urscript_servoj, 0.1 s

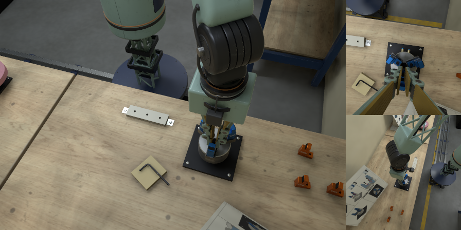R joints 52 47 95 0 37 -142, 543 -652 119, 0 0 -100, 100 0 0, 8. Torso joints 220. Camera 582 -992 778, -22 48 -85, 95 32 -6
servoj([0.9052, 0.8285, 1.6639, 0.0052, 0.6468, -2.4769])
rq_move(243)
set_torso([0.220])

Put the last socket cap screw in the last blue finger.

servoj([0.9052, 0.8296, 1.6640, 0.0052, 0.6457, -2.4769])
rq_move(223)
